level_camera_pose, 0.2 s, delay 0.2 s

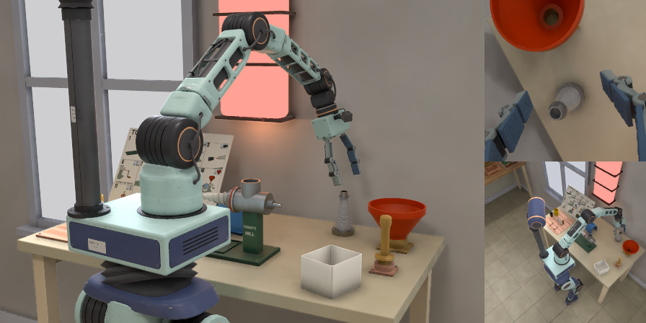R 299 384 1698, 31 95 -8, -67 15 -72, 89. Base. Camera 573, 0 20 98, 100 1 0
R575596675531595492433515428089 B500500500

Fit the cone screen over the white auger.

R575596676527596493432514428089
